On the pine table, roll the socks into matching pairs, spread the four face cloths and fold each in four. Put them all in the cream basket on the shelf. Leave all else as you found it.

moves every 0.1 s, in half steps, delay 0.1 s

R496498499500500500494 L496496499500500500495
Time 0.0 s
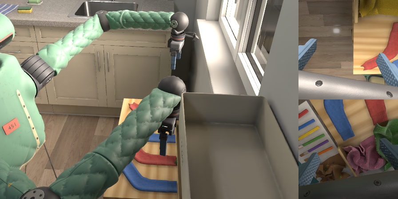C534 R517680448500600500530500595110e440642349 L535679595500600500470500405110e434650666

R498502501500498500500 L491500487500504500500
R500508508500496500489 L481508469500512500494
R501514513500496500500 L471516452500516500500
R500520516500494500495 L463522442500518500495
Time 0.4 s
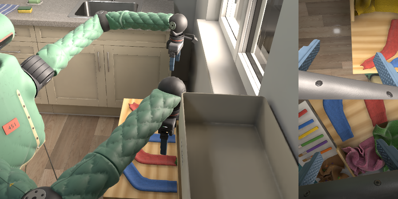C534 R517682449500600500528500596099e441642349 L533680591500600500465500406099e434650666

R499524520500494500500 L458522434500518500500
R499526522500494498494 L456524428500516500494e517484488
R500528525500494498500 L451528420500516500500e520480486
R502530525500494500495 L450530416500518500495e525478483
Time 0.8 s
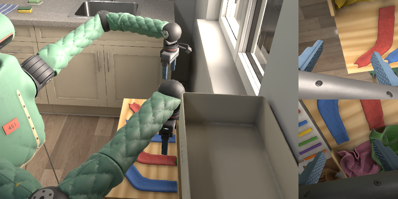C534 R517688454500600500524500597088e443645352 L525686577500600500454500411088e435650665

R502530527500496500500 L447532413500518500500e529480480
R502532527500494500494 L446534411498518500494e535476474
R502534527500494500500 L444534408498518500500e538474472
R501534529500494500495 L443534406498518500495e543468465
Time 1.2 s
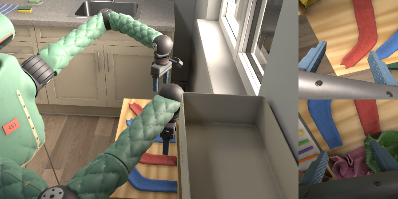C534 R518695460500600499520501598077e446648355 L514694559500600500442501418077e440646662

R501534529500494498500 L443536406500516502500
R501532529502494499494 L445534406500516502494
R502534527502494500500 L445534406500518500500e560468449
R502534527500496500495 L446532409498518500495e559464444
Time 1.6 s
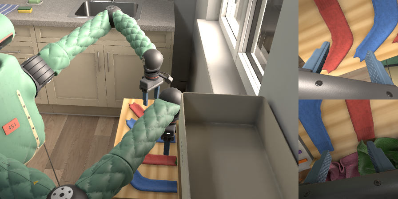C534 R519703466500600500516500599066e450652359 L503702539500600501433500426066e449639655

R499530529500494500500 L447532413498518500500e557462442
R500528527500494500494 L448530417498518500494
R501528523500494500500 L451528422500518500500
R501526521500494498495 L458526428500516500495
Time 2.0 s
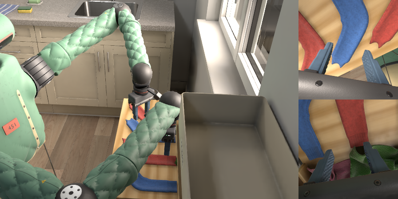C534 R520710472499600500512500599055e453656364 L492709522500600500424501435055e460632643

R501522521500494498500 L461524433500516500500e554482437
R500518516500496500494 L465520442498518501494e545484443
R499514514500496500500 L471514452498518500500
R499514512500494500500 L475514461500518500500
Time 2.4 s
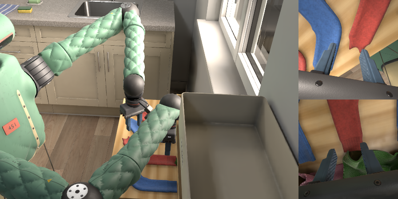C534 R520715476499600500508500600044e455659367 L485715508500600500416500446044e471627630

R498508508 L482508473500512500500
R497502503
hold
hold
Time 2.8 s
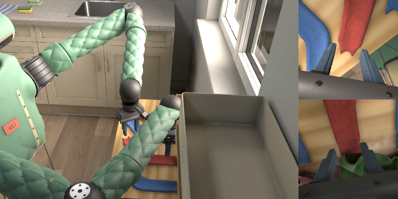C534 R520717477499600500506500600044e456660369 L482717504500600500413500451044e475626624

hold
hold
L497498497500502500500
R497494497 L497496497
L496494499500500500500
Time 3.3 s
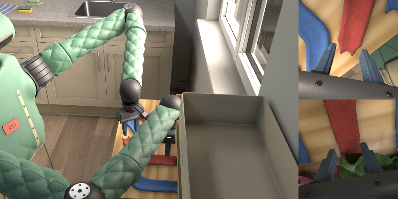C534 R520717477499600500506500600044e456660369 L482717504500600500412500452044e475626624

hold
hold
hold
R494522499 L495522495
R490544498 L494546492
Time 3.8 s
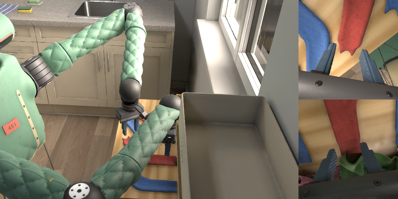C534 R520716477499600500506500600044e456660369 L482716504500600500412500452044e475626624

R491556496 L492556492e525522475
R492550498 L494550492e522518479
R494538501 L495536495
R496522499 L497522497
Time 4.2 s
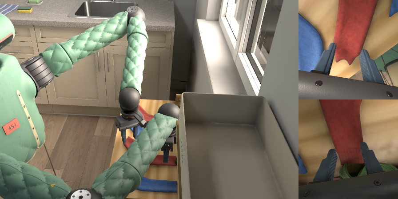C534 R519727477499600500506500600044e456666368 L481727503500600500412500452044e479629621

R498510500 L498512500
R498506500 L498506500
hold
hold
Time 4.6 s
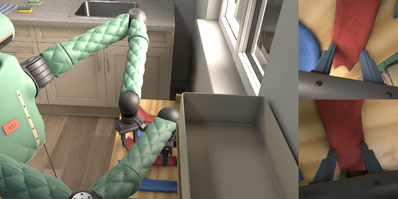C534 R519731477499600500506500600044e456668368 L481731503500600500412500452044e480631620

hold
hold
R498500500 L498502500
R498502500500498498495 L498504500500500500495
R498502500
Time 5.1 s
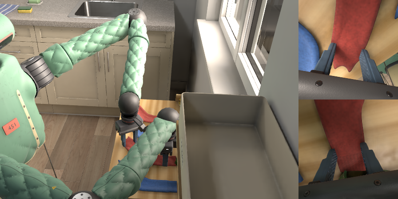C534 R519731477500600500506500600044e456668368 L481731502500600500412500452044e480631620

R498502500500500500500
R498502500500500500497 L498502500500500500497
R498502500500500500500
hold
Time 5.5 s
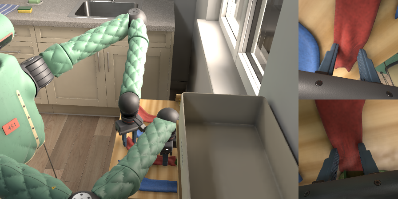C534 R519731477500600500505500600036e456668368 L481731503500600500412500452036e480631620

R498502500500500500497 L496502499500500500497
hold
hold
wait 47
R499502498500500500495 L498502500500500500495
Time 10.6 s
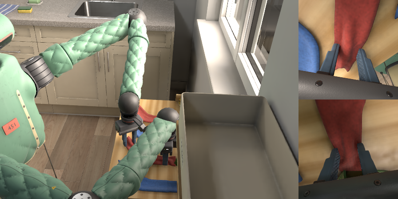C534 R519731477500600500505500600033e456668368 L481731502500600500412500452033e480631620

hold
R496502499500500500497 L496502499500500500495
L496502499500500500497
hold
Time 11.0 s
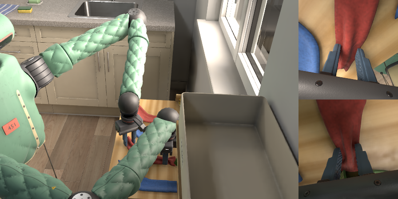C534 R519731477500600500505500600025e456668368 L481731502501600500412500452025e480631620

hold
R498502500500500500497 L498502500500500500497
hold
L498502500501500502497
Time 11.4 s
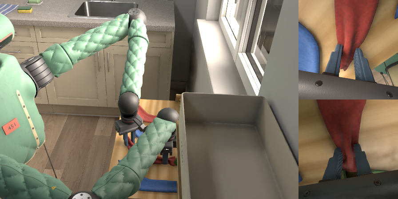C534 R519731477500600500505500600022e456668368 L481731502501600500412500452022e480631620

hold
L497502497500500500500
hold
hold
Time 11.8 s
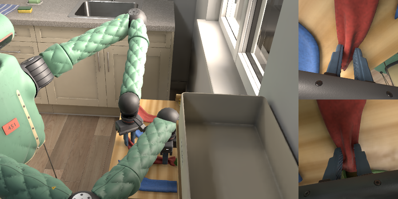C534 R519731477500600500505500600022e456668368 L481731502500600500412500452019e480631620

L498502500
L498502500500500500503
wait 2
L498502500500500500497
hold
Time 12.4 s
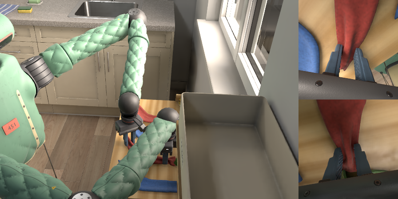C534 R519731477500600500505500600022e456668368 L481731502500600500412500452022e480631620

hold
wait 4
L496502499500500500503
hold
hold
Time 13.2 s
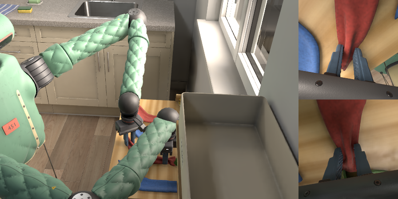C534 R519731477500600500505500600022e456668368 L481731502500600500412500452019e480631620

L498502500500500500497
hold
hold
hold
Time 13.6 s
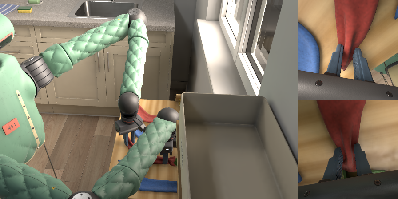C534 R519731477500600500505500600022e456668368 L481731502500600500412500452019e480631620

hold
hold
L496502499500500500503
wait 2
L498502500500500500497
hold
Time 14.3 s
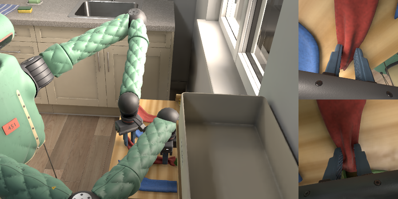C534 R519731477500600500505500600022e456668368 L481731502500600500412500452022e480631620

hold
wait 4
L498502500502500500503
hold
hold
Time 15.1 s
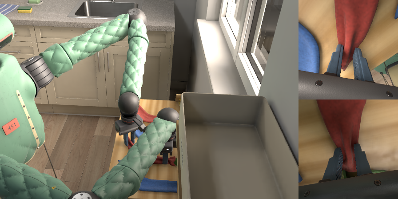C534 R519731477500600500505500600022e456668368 L481731502500600500412500452022e480631620

L496502499500500500497
hold
hold
hold
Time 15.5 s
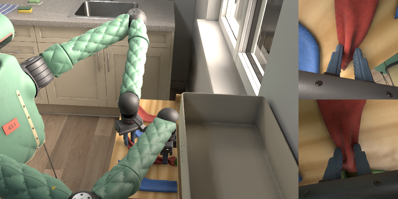C534 R519731477500600500505500600022e456668368 L481731502500600500412500452019e480631620

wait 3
L498502500500500500503
hold
hold
R499502498500502500495 L498502500500500500494
hold
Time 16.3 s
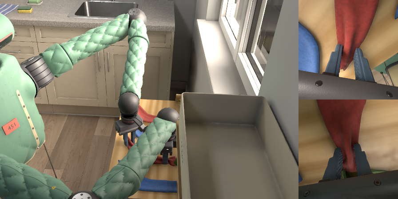C534 R519731477500600500505500600022e456668368 L481731502500600500412501452022e480631620

R498502500500500500500
hold
R498502500500500500497
hold
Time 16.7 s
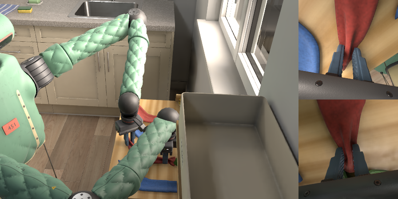C534 R519731477500600500505500600017e456668368 L481731502500600500412500452016e480631620

R497502497500500500497 L496502499500500500495
hold
R499502498500500500497 L496502499500500500497
R498502500
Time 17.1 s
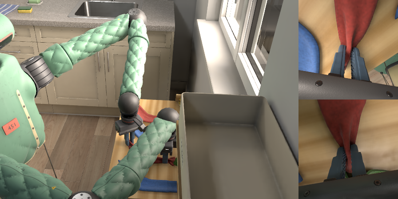C534 R519731477500600500505500600007e456668368 L481731502501600500412501452008e480631620

R498502500500500500497 L496502499500500502497
hold
R498502500500500500504 L498502500500500500504
hold
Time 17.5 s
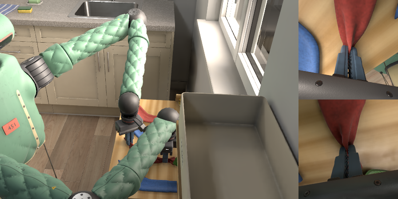C534 R519731477500600500505500600004e456668368 L481731502500600500412500452003e480631620

R499502498500500500495 L498502500500500500495
hold
hold
hold
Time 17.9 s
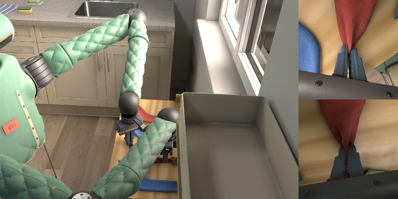C534 R519731477500600500505500600004e456668368 L481731502500600500412500452003e480631620

hold
R496502499
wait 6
R498490500 L496490499
R498478500 L496478499
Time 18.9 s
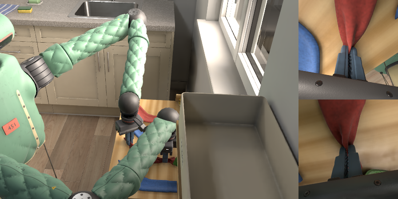C534 R519731477500600500505500600003e456668368 L481731502500600500412500452003e480631620

R498464500 L496466499e494486499
R496454499 L496456499
R497442505 L497444505
R499436514 L498436516
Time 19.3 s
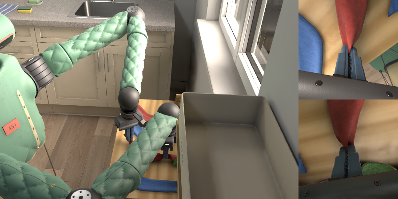C534 R519724477500600500505500600003e456665368 L481724503500600500412500452003e478628621

R501428531e513464530 L501428531e464486539
R501426539 L501428539
R501436548 L501436548
R499454553 L499454553
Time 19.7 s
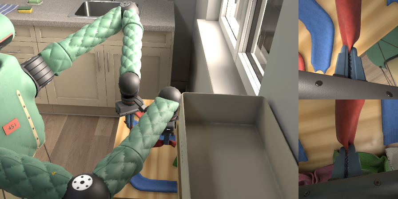C534 R519709484500600500505500600003e458657373 L481710510500600499412500452003e470625630

R502476560 L502476560
R502492568 L502492566e452534560
R502498583 L503498581
R502498593500500498500 L502498593
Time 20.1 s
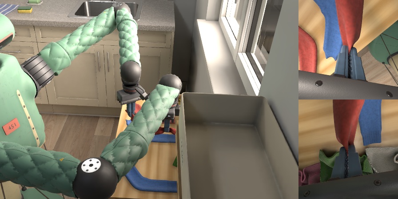C534 R520706498499600500505500600003e462654384 L482706523500600499412500452003e459631643

R504496602 L502498601e424596582
R504496604 L504496604
R503498599 L505498600
R503498591 L504496592
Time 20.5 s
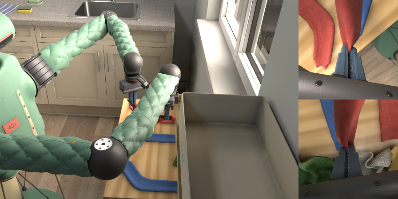C534 R521705519499600500505500600003e467653402 L483706545500600499412499452003e442648661

R503496579 L501496579
R502498566 L500498566
R499506553 L501506554
R500514543 L502514544
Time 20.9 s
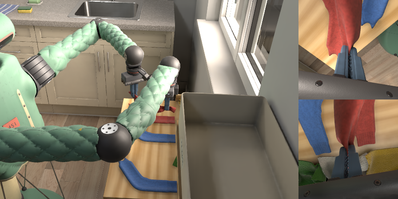C534 R522706536500600500505500600003e470653418 L484706561500600499412500452003e427662671

R500524535 L500524535
R501530529 L499530531
R498530526 L500530525
R498524518 L500524518
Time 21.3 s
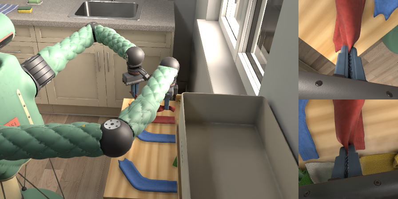C534 R522712543500600500505500600003e471656427 L484712569500600500413500452003e419670674

R498512508 L498512510
hold
R498496500
hold
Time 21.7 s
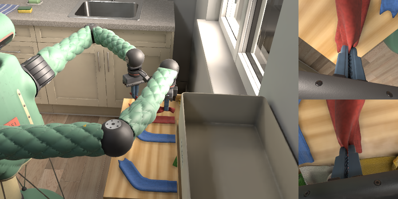C534 R523714545500600500505500600003e471658429 L484714571500600500412500452003e416672675

hold
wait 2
R496520499 L499520498
R496542499 L499542498
R498556500 L498554500
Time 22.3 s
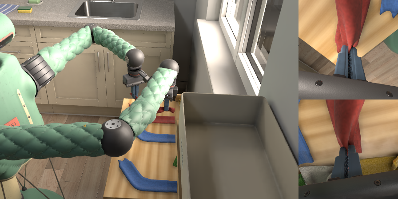C534 R522716545500600500505500600003e471659429 L484716571500600500412500452003e416672675

R498550500 L498550500
R499538498 L496538499
R497524497 L496524499
R496514499 L497512497
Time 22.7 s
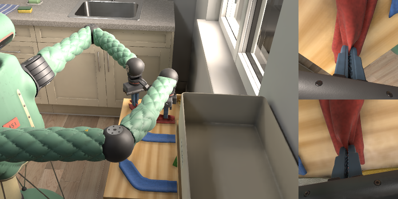C534 R523727545500600500505500600003e471664429 L485727571500600500412500452003e415673675

R498506500500500500511 L499506498500500500511
hold
R498498500 L498498500
hold
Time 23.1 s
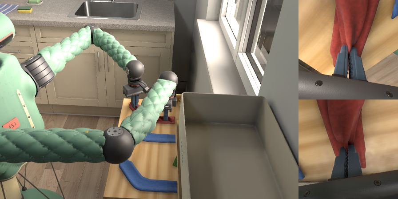C534 R523729545500600500505500600003e471666429 L484729571500600500412500452013e415673675

hold
hold
R499496498500500500514 L498496500500500500514
hold
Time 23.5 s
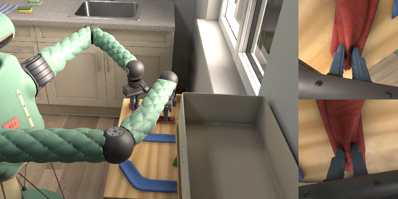C534 R522729545500600500505500600014e471666429 L484729571500600500412500452014e415673675

R498496500500500500514 L498496500500500500514
R496494499
R496494499500500498514 L499494498500500498514
hold
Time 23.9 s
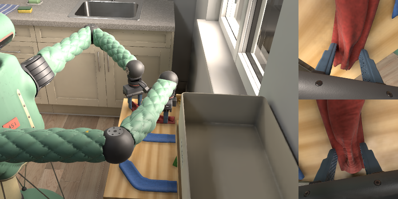C534 R522729545499600500505500600042e471666429 L484729571500600500412500452042e415673675

hold
hold
hold
R498476500500500500497 L498476500
R498454500500500500494 L498454501500500500504
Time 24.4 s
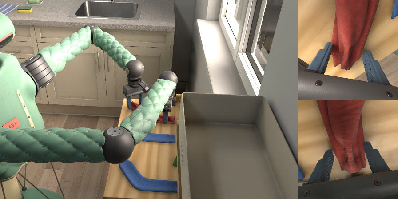C534 R522729545500600500505500600056e471665429 L484729571500600500412500452056e415673675

R499446498 L496442501
R499456498500502500500 L496446499500498500500
R500470498500514500500 L498454500500488502500
R502486500500528500500 L500464502496478501500
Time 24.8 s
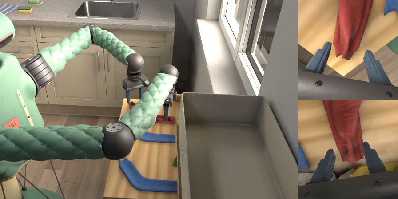C534 R523720545500600500506500600050e471661429 L484719571501600500413500451060e415672675

R502494499500534500500 L497472503494472499500
R502494499500534500497 L497474503494470499500
R502494499500534500500 L495478503496470501500
R502494499500534500496 L495480505496472499500e489512502
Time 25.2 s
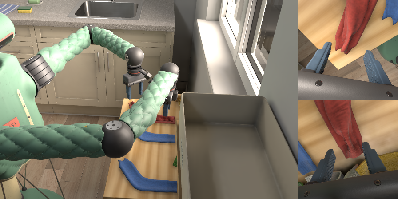C534 R524719545500600500528500596050e471660430 L484713572501600496423498436060e413673676

R504494499500534500500 L497480505494472499500e485518504
R504494499500534500500 L497480505494472499500e487514503
R505496497500534498500 L496480507494470501500e485512504
R505496497500534498500 L494482507494470501500e485514503
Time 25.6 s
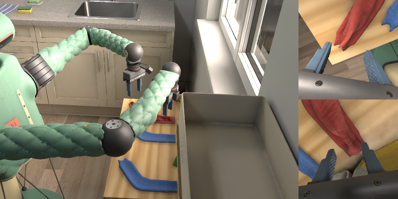C534 R525718545499600499550501586046e471659430 L484709573502600493438496422060e410676677

R507496498500534500500 L496482507494470499500
R506496499500534500497 L496482507496472499500
R505496497500532500500 L496482507496472499500
R505496497500534500500 L496478507494470499500
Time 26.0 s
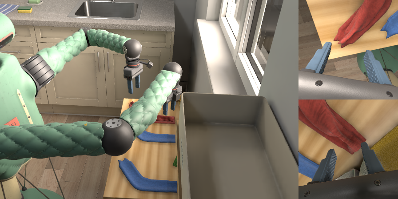C534 R526718545500600500570501571046e471659431 L483706575504599489456492410060e406679677

R505498497500536500500 L494478507492468500500
R504498499500536498500 L494478509489466503500
R504500499500538498500 L494478509489464503500
R504502499500538500500 L494478509489462503500e484522500
